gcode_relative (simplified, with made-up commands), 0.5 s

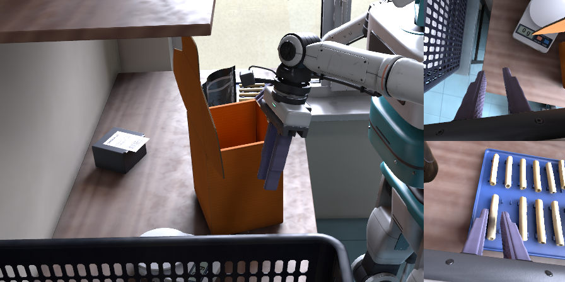R 296 -612 33, 69 -15 -71, -21 -98 0, 23. L 466 212 332, 27 11 -96, 8 -99 -9, 30. Base. Camera 693 1160 1045, -11 -84 -54, -98 17 -6

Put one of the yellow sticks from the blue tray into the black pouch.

T1 G91 G1 X0.3 Y-0.1 Z-7.2 A0.0 B0.0 C0.0 S11.6
